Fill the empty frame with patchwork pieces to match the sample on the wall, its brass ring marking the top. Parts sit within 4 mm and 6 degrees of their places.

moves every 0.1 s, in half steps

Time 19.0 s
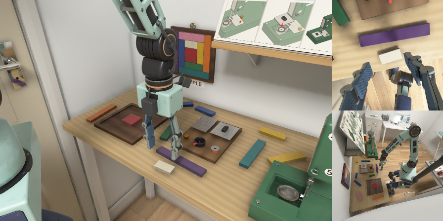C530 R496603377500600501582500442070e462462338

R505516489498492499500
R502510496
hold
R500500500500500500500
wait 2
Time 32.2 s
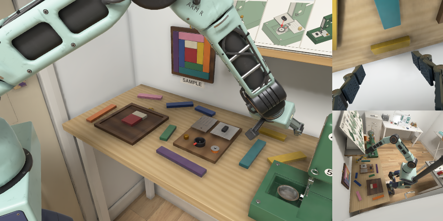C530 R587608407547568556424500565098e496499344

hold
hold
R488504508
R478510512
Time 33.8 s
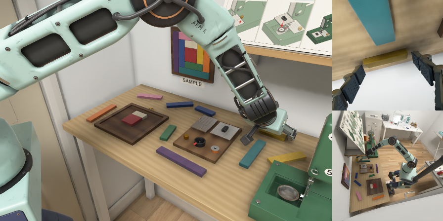C530 R586616412548568556424500565097e499505346

hold
hold
hold
hold
R499490497
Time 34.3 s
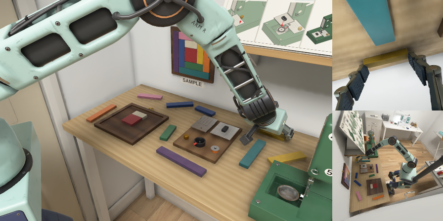C530 R586616412548568555424500565083e499504346

R497478497500500500493
R494468493500498500504
R486464488
R468466483496492500500
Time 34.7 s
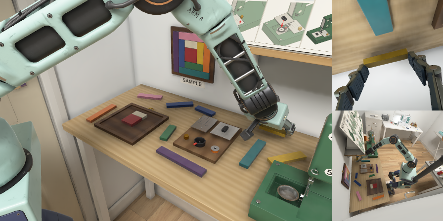C530 R584610410548568556424500565083e496499344

R447470481491484501500
R426474474489476500500
R411476470487470499500
R404478469486466498500
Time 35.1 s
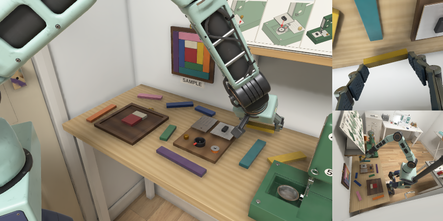C530 R569604405540572557415506552083e489487341

R402482475485466500500
R401484479487464501500
R405486485490464503500
R407488490490464503500
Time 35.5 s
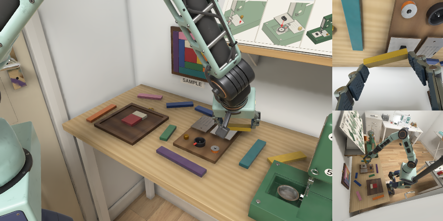C530 R548599400525577559404510527083e480476340

R406490496490462503500
R409492501492462503500
R412496503495462507500
R413496507495462507500
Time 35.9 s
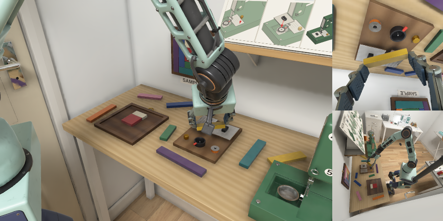C530 R529597400507580559400509500083e474471341

R412496514498462506500
R413498518500462506500
R419500519500464506500
R420502526501464507500
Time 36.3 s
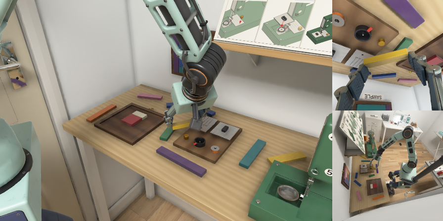C530 R510597403488581558404505472083e471469343

R426502532504464506500
R432506539503464508500
R435508547505464509500
R440514556507464509500
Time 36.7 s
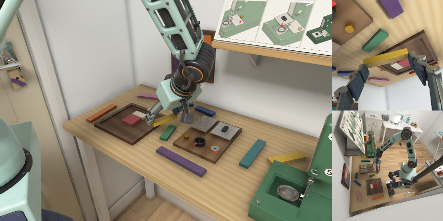C530 R494598411468578554415502447083e473472348

R447516560507466509500
R448520567507466509500
R454524570509468510500
R462530560510474508500
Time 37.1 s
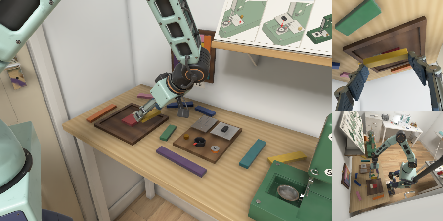C530 R483602425449572547431499427083e480481357

R469534548508480508500
R482528527505490504500
R493522512504496502500
R498510504
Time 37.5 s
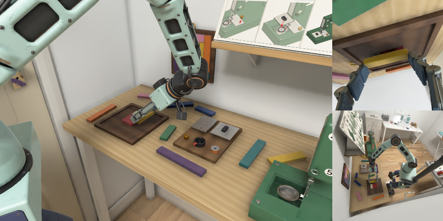C530 R479608432442568544439500420083e485490363

hold
R498500499
hold
hold
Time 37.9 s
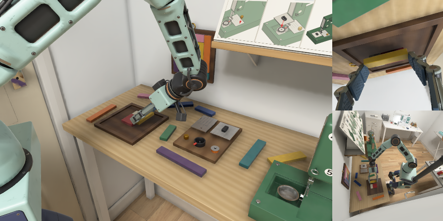C530 R479609433442568545439500421083e486490363

R499506502
R497512503499500502500
R497518501
R498520499
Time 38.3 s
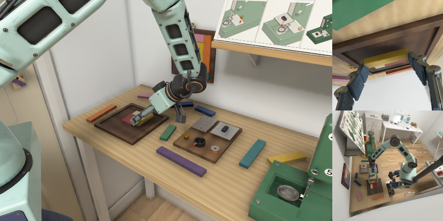C530 R478611433441568544439499421083e487492363

R499516502
R498512504
R497506503
R495504502
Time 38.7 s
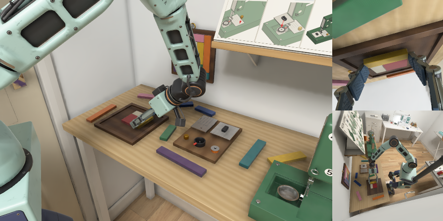C530 R478614433441568544439499421083e488494364

R495504502
R497506501
hold
R500502500
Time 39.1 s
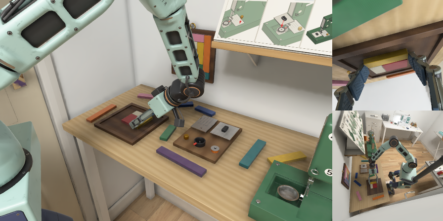C530 R477615434442568545439500421083e488494364

hold
hold
R500502500500500500515
hold
hold
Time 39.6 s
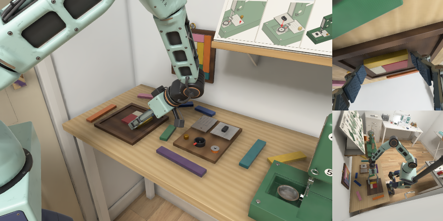C530 R477615434442568545439500421097e488494364

hold
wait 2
R500494500
R503486499
R506474496
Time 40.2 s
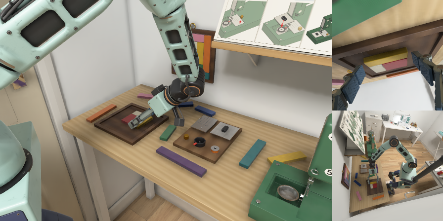C530 R477613434442568545439500421098e487493364

R511460489
R514452476496498494500
R514450460493496484500
R512452451491494475500
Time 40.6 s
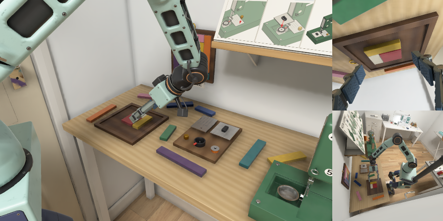C530 R480604428445572542440502420098e481484360

R511456446488494471500
R511464453486492471500
R515474463484490470500
R518486477484490470500
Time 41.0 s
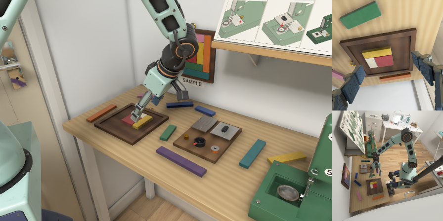C530 R483596418461586532446507416098e466469357

R523498490482492471500
R530506500481492473500
R537512504479492472500
R542520504479494472500
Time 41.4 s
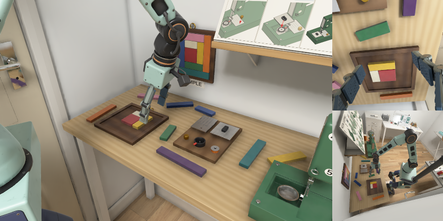C530 R490597417479596518452506412098e458467363

R543526505478494474500
R543528507481494477500
R536528506484494481500
R524528504487496484500
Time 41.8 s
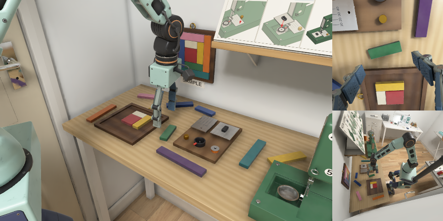C530 R499602418495600503457501410098e456471373

R514524503
R506516500498500495500
hold
hold
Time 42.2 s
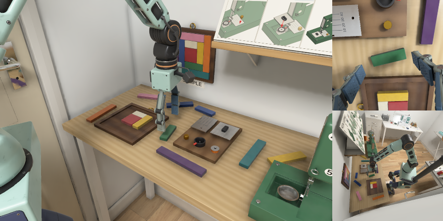C530 R501606418500600500458500409098e456473377

hold
hold
R496518500
R494534500
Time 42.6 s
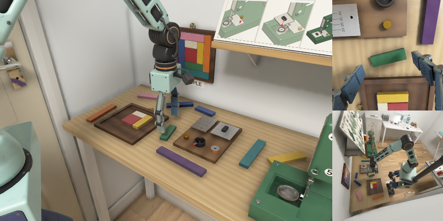C530 R500608418500600500458500409098e456473377

R496540500499500502500
R498534499
R500526500
R500518500
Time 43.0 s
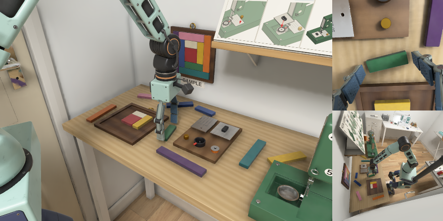C530 R500615418499600500457500409098e459477380

R500510500
R500506500
hold
hold
hold
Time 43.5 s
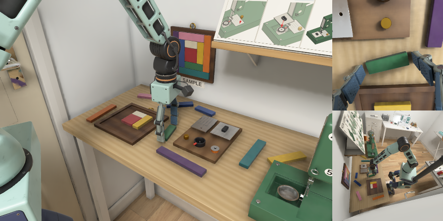C530 R500616418499600500458500409098e459478381

R500500500500500500480
hold
hold
hold
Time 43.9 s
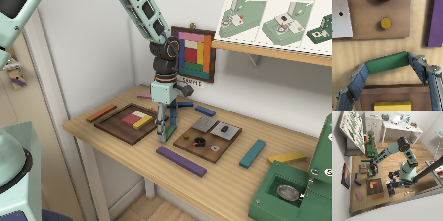C530 R500616418499600500458500409083e459478381

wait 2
R500494500500500500493
R500484500
R500470500
R498456499500498500504
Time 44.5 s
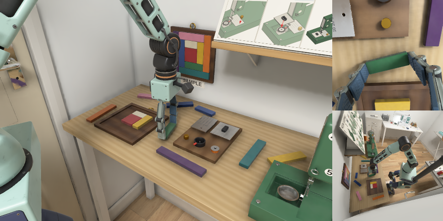C530 R500613418500600500457500409083e458476380

R496454500500496500500
R490464503500490500500
R482478506500482500500
R474486506498474499500
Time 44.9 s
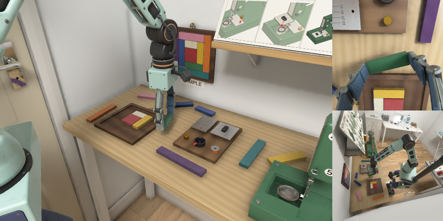C530 R497605419500600500465500406083e454471376

R467490506498468499500
R465494507500466500500
R465498507499464502500
R466498510499464502500
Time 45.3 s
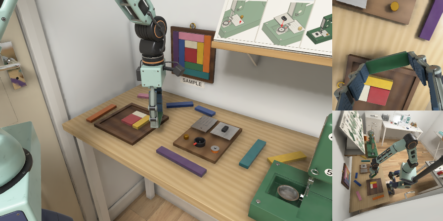C530 R490603420500600500490500400083e452469375

R464498509500466500500
R465498507500464500500
R465498507500464500500
R466498508502466501500
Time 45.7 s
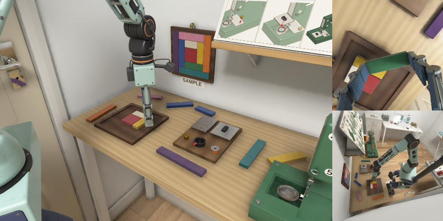C530 R482603422500600499517499402083e450468374

R464498509502464501500
R465500507500464500500
R464500509500464500500
R464500509500464500500
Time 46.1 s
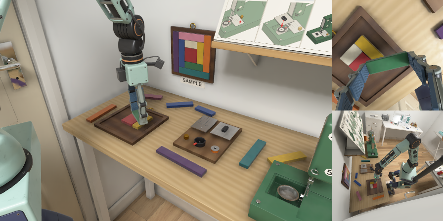C530 R475603424500600500544500410083e448466373

R465500507500466500500
R465502507500466500500
R465502507499466502500
R465504507499466502500
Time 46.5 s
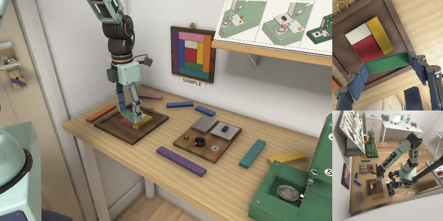C530 R467603426500600500566500425083e446466373

R470512505500470500500
R476520505500476500500
R485522505500486500500
R493522501500492500500
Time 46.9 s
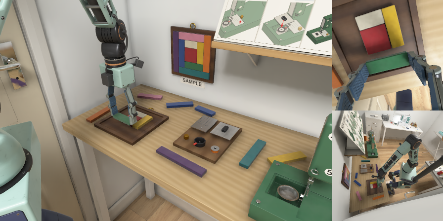C530 R462607427500600500578500438083e447467375

R498516499
R500508500
hold
hold
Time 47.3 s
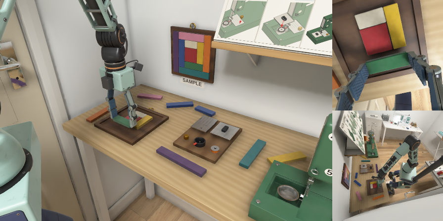C530 R461609427500600500579500439083e447468377

R503508499
R505516498
R505520498
R503518499
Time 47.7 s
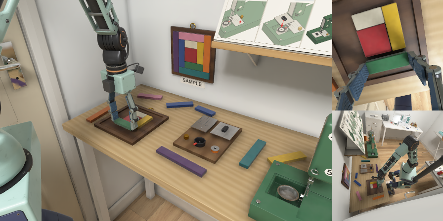C530 R462612426500600500579500439083e448470378

R502514501
R501512503
R502506505
R504504506
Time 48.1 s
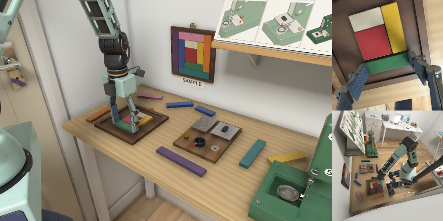C530 R463614427500600500579500439083e449471380

hold
R502504501
hold
hold
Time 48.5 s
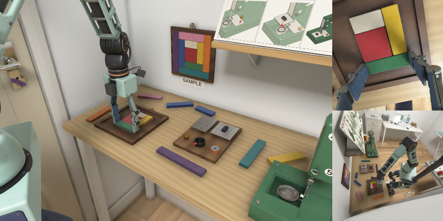C530 R463615427500600500579500439083e450472381

R500502500500500500540
R500502500500500500540
R500502500500500500540
R500500500500500500532
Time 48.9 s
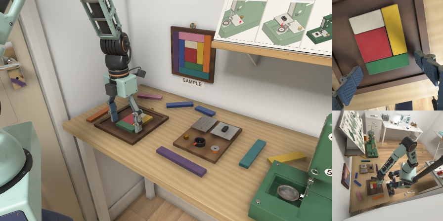C530 R463615427500600500579500439113e450472381

hold
hold
hold
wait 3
R500494500
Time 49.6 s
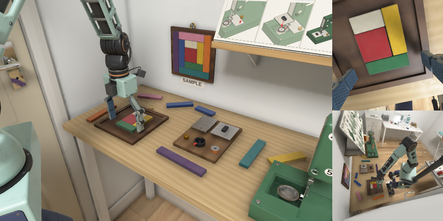C530 R463615427500600500579500439126e450472381

R500484500
R500470500
R500456500
R508454506503496499500
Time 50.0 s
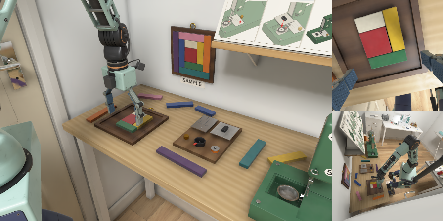C530 R463609427500600500579500439126e448469377

R524464516506492500500
R542476530509484499500
R559486541513476499500
R570494550518472499500
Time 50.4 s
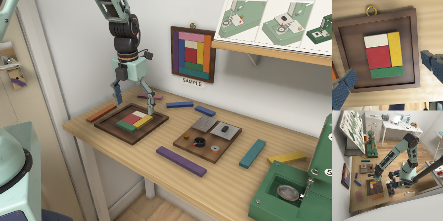C530 R473603435500600508587504452126e452468373

R576498553520470499500
R576500553519470497500
R576502551519470495500
R576502553520470493500
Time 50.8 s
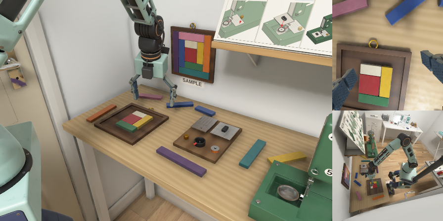C530 R490603446498598522596508474126e465475371

R577502553523472492500
R577502553523472492500
R575504550521472491500
R566510549519474491500
